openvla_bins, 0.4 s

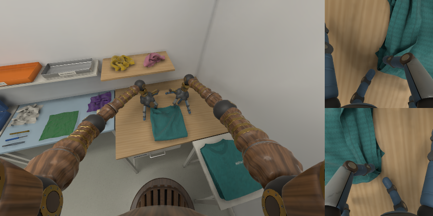R 137 -40 1131, -24 64 73, 67 -43 60, 36, tips 0 -28 179, 145 0 158, 0 28 179, -146 0 158. L -99 -12 1110, 23 55 80, 91 17 -38, 36, tips 0 28 179, 146 0 158, 0 -28 179, -146 0 158. Base. Head 0 52. Camera 1696, 0 -61 -79

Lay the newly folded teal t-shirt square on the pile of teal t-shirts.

131 128 123 128 136 130 51 128 127 128 128 128 128 128 128 128 128 128 128 127 128 122 125 123 126 52 128 129 128 128 128 128 128 127 128 128 128 128 128 128 128 128 128
